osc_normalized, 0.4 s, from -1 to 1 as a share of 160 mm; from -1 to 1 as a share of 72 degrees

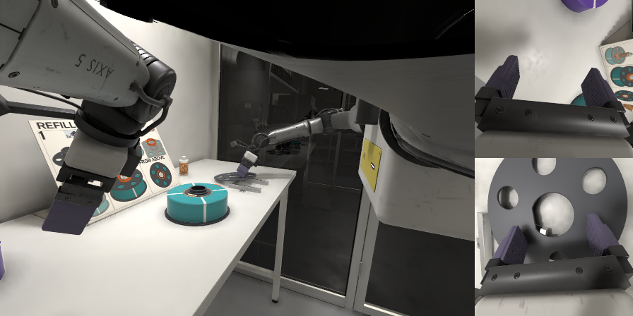R 534 -444 36, 42 25 -87, 37 -93 -8, 89. L 466 321 190, 53 11 -84, 68 -65 34, 94. Base. Camera 160 498 304, 38 -90 -19, -92 -39 4

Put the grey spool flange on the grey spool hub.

[-0.005, 0.048, 0.177, 0.000, -0.003, -0.003, -0.68, 0.000, 0.000, 0.000, 0.000, 0.000, 0.000, -1.00, 0.000, 0.000, 0.000]
